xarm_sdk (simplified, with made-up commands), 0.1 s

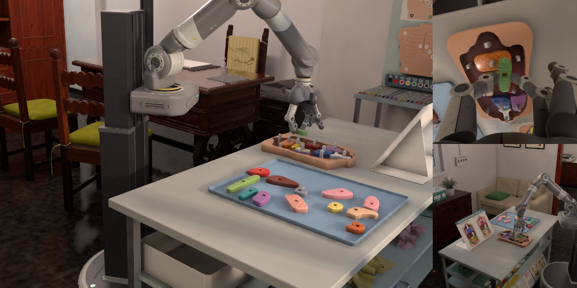R 572 172 910, 0 0 -100, 66 75 0, 21, tips 0 -24 175, 30 96 176, 0 21 178, -30 102 174. Base. Camera 596 -1759 1450, -17 93 -31, 98 19 4
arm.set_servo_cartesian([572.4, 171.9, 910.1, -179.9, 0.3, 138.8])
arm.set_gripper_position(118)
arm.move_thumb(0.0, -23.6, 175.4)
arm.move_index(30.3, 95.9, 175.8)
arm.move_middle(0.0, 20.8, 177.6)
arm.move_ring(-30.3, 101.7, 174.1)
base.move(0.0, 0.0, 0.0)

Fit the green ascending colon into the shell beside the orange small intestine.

arm.set_servo_cartesian([579.8, 204.6, 908.1, -180.6, 0.3, 148.4])
arm.set_gripper_position(36)
arm.move_thumb(0.0, -11.1, 170.8)
arm.move_index(30.3, 95.6, 175.9)
arm.move_middle(0.0, 1.2, 169.9)
arm.move_ring(-30.3, 107.7, 170.0)
